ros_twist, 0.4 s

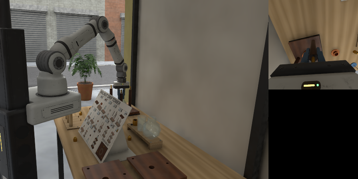R 646 22 868, 0 0 -100, -84 55 0, 23. Base. Camera -591 -984 1293, 79 57 -22, 59 -81 3

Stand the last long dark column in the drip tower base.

twist: {linear: {x: 0.002, y: -0.001, z: 0.000}, angular: {x: 0.01, y: 0.01, z: -1.59}}
gripper: {position: 0.038}
cmd_vel: {linear: {x: 0.000, y: 0.000}, angular: {z: 0.000}}
